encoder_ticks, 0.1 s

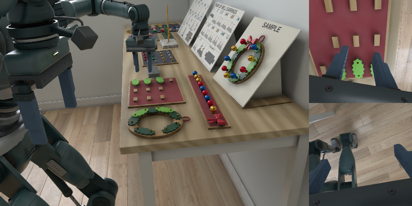R joints 115 79 -88 136 -67 104 -120, 281 -289 1044, 0 0 -100, 0 -100 0, 110. L joints 99 87 -104 129 88 -86 -54, 322 350 907, 0 -1 -100, -99 11 0, 42. Torso joints 361. Base. Camera 503 -670 1253, -13 89 -43, 99 11 -7
3358,2948,1043,3596,1284,3236,682,110,3172,3032,869,3514,3046,1072,1432,42,361,0,0,2048

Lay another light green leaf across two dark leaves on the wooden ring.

3358,2947,1043,3596,1284,3236,683,110,3156,3105,878,3460,3033,1074,1393,42,361,0,0,2048
